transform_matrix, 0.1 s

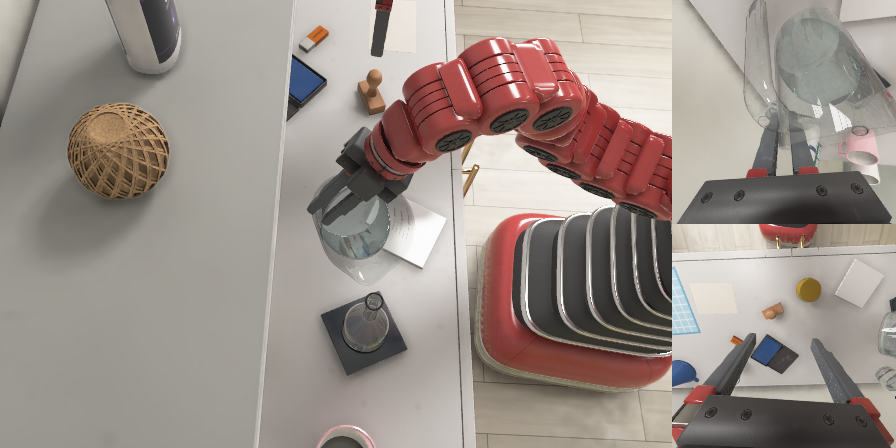R 679 17 236, 0 0 -100, 0 100 0, 80. L 712 328 223, 47 17 -86, -86 33 -40, 13. Camera 674 684 962, 2 -42 -91, -99 -16 5
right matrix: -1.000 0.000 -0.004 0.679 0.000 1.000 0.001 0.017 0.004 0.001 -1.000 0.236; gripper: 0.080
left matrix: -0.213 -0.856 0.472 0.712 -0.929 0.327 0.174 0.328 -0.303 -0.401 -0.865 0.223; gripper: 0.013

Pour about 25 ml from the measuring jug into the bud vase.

right matrix: -1.000 0.000 -0.004 0.679 0.000 1.000 0.001 0.016 0.004 0.001 -1.000 0.237
left matrix: -0.181 -0.869 0.461 0.706 -0.947 0.281 0.157 0.333 -0.266 -0.409 -0.873 0.222; gripper: 0.000
